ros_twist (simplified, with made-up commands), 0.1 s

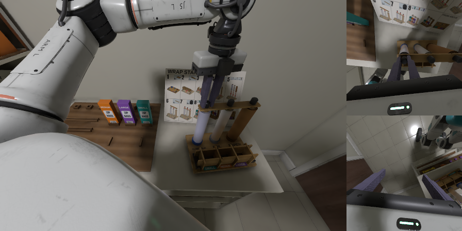R 340 -390 311, 0 0 -100, 0 100 0, 128. L 470 125 267, 0 0 -100, 74 -67 0, 20. Base. Head 34 45. Camera 137 45 526, 59 39 -71, 56 -83 0

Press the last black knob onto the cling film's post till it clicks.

right_twist: {linear: {x: 0.000, y: 0.000, z: 0.000}, angular: {x: 0.00, y: 0.00, z: 0.00}}
right_gripper: {position: 0.128}
left_twist: {linear: {x: 0.003, y: -0.001, z: -0.052}, angular: {x: 0.00, y: 0.00, z: 0.00}}
left_gripper: {position: 0.000}
cmd_vel: {linear: {x: 0.000, y: 0.000}, angular: {z: 0.00}}
head: {pan: 0.00, tilt: 0.00}
